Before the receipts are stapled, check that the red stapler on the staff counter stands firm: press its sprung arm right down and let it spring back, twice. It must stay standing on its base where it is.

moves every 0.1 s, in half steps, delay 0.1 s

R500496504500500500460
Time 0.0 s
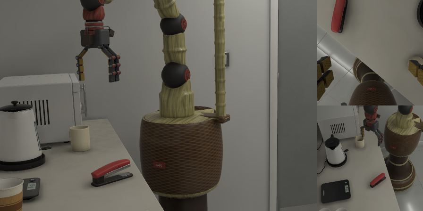C510 R447540633500600501414500551132e499446720

R505498495500494500460
R514498482500486500460
R524502465500476500500
R532506452498466500460
R537516446498462500460
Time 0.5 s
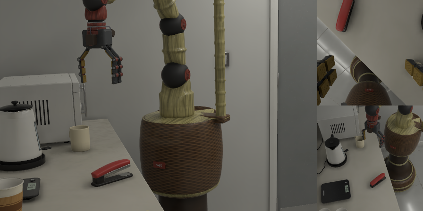C510 R450541627500600501409500541119e499447717

R537522446498460500460
R536530452500460500460
R534536456500460500460
R529544459498460500460
R527550463498460500460
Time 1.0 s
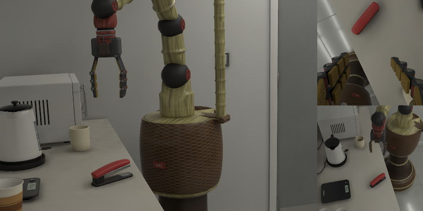C510 R459549614500600501400500506074e499450707

R522554468498460500460
R522556470498460500460
R519558474498460500460
R517560478498460500460
R514564484498460500467
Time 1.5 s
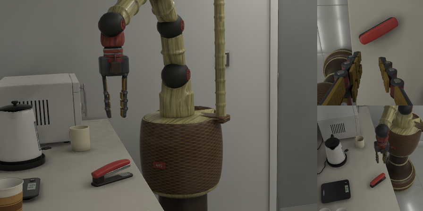C510 R465564605500600501404500471028e498456698

R512566485498460500500
R509562489498462500500
R507558491498464500500
R507546495498470500500
R504534497500478500500
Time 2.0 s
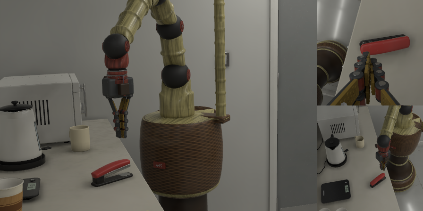C510 R468581601500600500420500441000e497462690

R502518498500488500500
hold
hold
R500496504498500500500
hold
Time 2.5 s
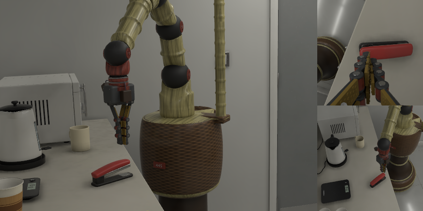C510 R468584600500600500424500435000e497464688

hold
R500510504
R502532504
R501548506
R502550504
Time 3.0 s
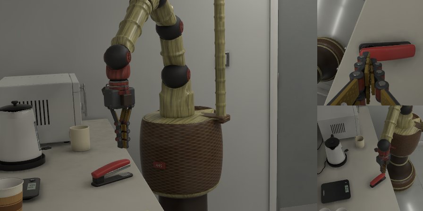C510 R469589600500600500424500435000e496465687

R502546504
R502540504
R500532504
R498526504
R498526504
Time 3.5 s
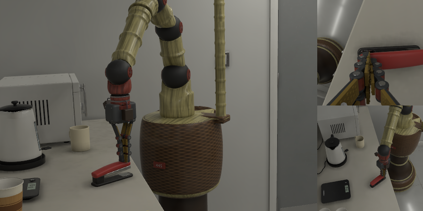C510 R469600600500600500424500435000e495469683

R498524502
R498516502
R498514502500498500500
hold
hold
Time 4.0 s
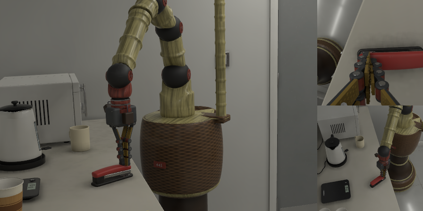C510 R469602601500600500425500434000e495471681

R498500502
R498488502
R498472502
R500460504
R501462506
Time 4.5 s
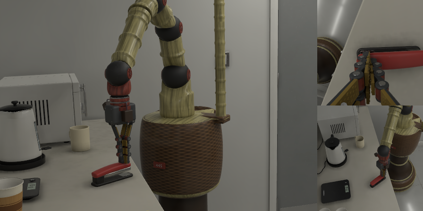C510 R468599600500600500425500434000e495470682

R501472506
R500488502
R498506502
R500522502
R500528502
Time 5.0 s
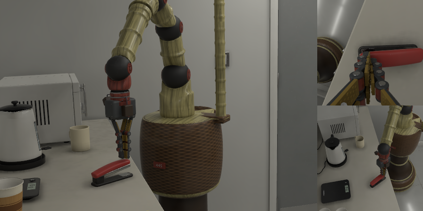C510 R469597601500600500425500434000e496468684

R500526504
R500524504
R498520504
R498516502
R498512502
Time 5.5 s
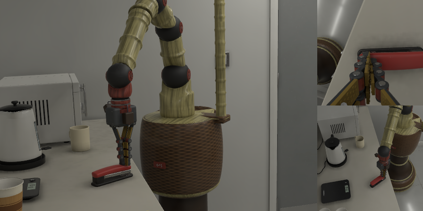C510 R469602601500600500425500434000e495471681

hold
hold
R498494502500500500540
R498474502500500500540
R498444502498500500540
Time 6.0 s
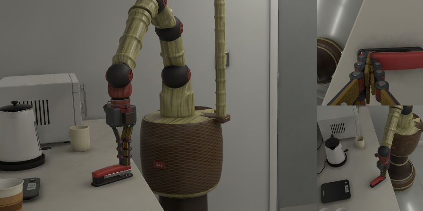C510 R469602600500600500425500434000e495471681

R500422504498500500540
R499408506500500500540
R499404506500500500540
R500408504500500500540
R500416502500500500540
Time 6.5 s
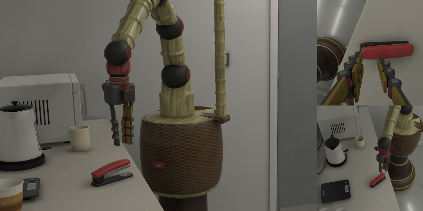C510 R469582601500600499425500434032e497463689

R500432502502500500540
R500448502502500500540
R500472504500500500540
R498488504500500500540
R498496504500500500540
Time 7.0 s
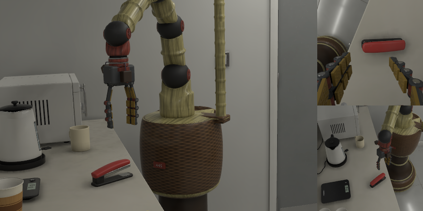C510 R469569601500600500425500434077e499458693

R500496502500500500540
R500496502500500500540
R500496504500500500533
hold
R499494508
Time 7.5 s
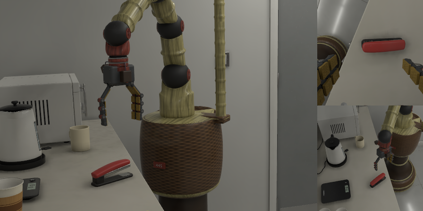C510 R469569601500600500425500434121e499459693

hold
hold
hold
hold
hold
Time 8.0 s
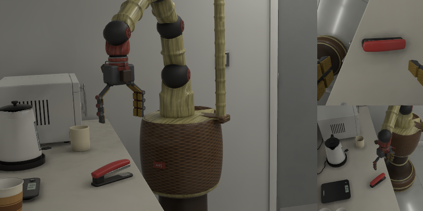C510 R469569601500600500425500434132e499458694

hold
hold
hold
hold
hold
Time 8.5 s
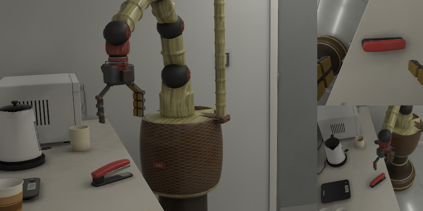C510 R469569601500600500425500434132e499458694

done
